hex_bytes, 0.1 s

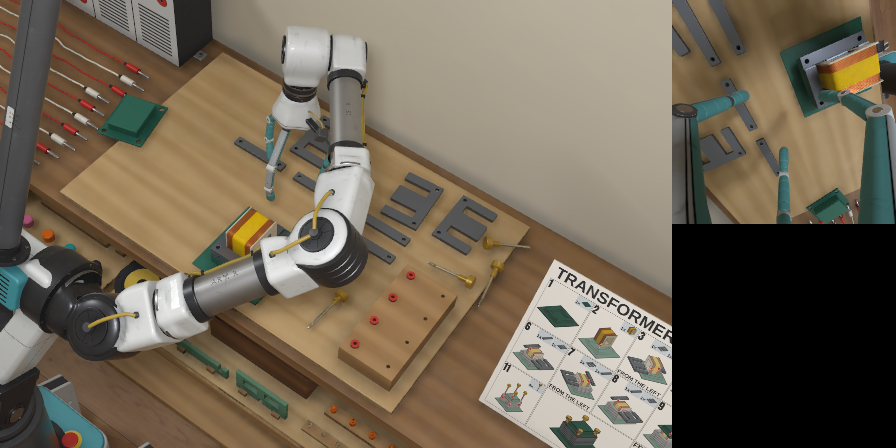R -1 1427 1162, -7 99 -12, -100 -8 -3, 109, tips 0 -61 200, 52 30 200, -52 30 200. Base. Camera 2343, 5 80 59, 100 -6 0

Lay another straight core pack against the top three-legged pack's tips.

7AC7708977DE8178603588007BA80583E8248067BF8238067FC7FF800
